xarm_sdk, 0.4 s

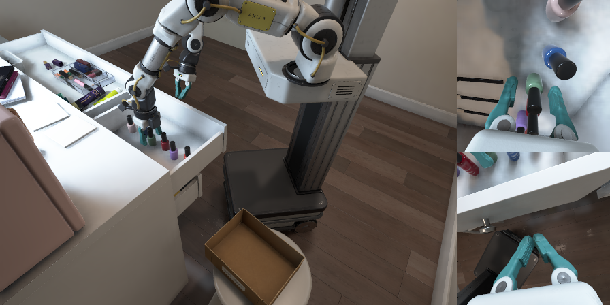R 411 -83 682, 30 30 -91, 71 -71 0, 0. L 513 103 649, 0 0 -100, -71 -71 0, 50. Camera 376 801 1252, -13 -70 -71, -99 14 4
right.set_servo_cartesian([411.2, -83.1, 681.9, -179.9, -25.0, 44.9])
right.set_gripper_position(0)
left.set_servo_cartesian([512.9, 102.8, 648.7, 179.9, 0.2, -44.8])
left.set_gripper_position(590)

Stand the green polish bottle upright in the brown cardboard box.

right.set_servo_cartesian([411.1, -83.2, 681.9, -179.9, -25.0, 44.9])
left.set_servo_cartesian([512.2, 102.6, 640.8, 180.2, -0.1, -44.9])
left.set_gripper_position(118)
